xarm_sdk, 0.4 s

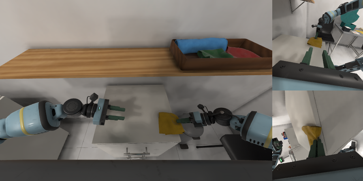R 415 -265 771, 14 78 -61, -1 -61 -79, 2. L 394 68 911, 2 -95 -31, -100 -1 -4, 34. Base. Head 0 49. Camera 186 0 1323, 66 0 -75, 0 -100 0
right.set_servo_cartesian([415.1, -265.3, 770.5, -127.5, -4.6, -6.5])
right.set_gripper_position(19)
left.set_servo_cartesian([394.4, 68.4, 910.8, -172.9, -72.1, -96.2])
left.set_gripper_position(261)
base.move(0.0, 0.0, 0.0)
head.move(0.1, 48.8)

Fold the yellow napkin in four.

right.set_servo_cartesian([417.2, -273.6, 764.1, -112.7, -2.4, -5.5])
right.set_gripper_position(25)
left.set_servo_cartesian([394.5, 68.3, 910.7, -172.9, -72.1, -96.2])
base.move(-0.2, 0.0, 0.0)
head.move(0.1, 48.7)
